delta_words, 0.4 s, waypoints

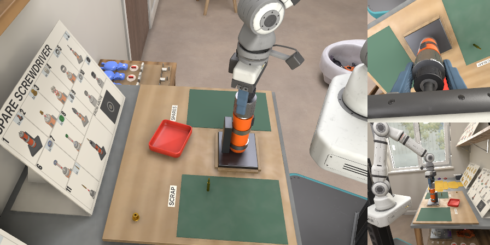R 147 542 631, 0 100 0, -43 0 -90, 48. Camera 734, 1 70 72, 100 -1 0

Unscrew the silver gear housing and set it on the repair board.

R left 2 up 2 ccw 30 open 11
